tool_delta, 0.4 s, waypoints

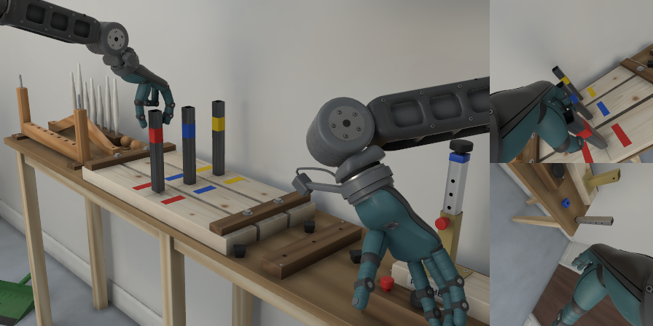R 184 368 552, -10 64 -77, 88 41 22, 96, tips 15 -12 123, 21 106 124, 4 106 125, -13 107 122. L -208 343 1292, 1 100 -2, -71 -1 -70, 44, tips 15 -17 124, 24 -76 126, 6 -76 125, -10 -41 65. Base. Camera 565, 0 33 94, 100 -1 0

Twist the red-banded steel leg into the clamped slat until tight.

R500500500t500500500 L500504500500500419499t500500500i500500500m500500500r500501501 B500500500
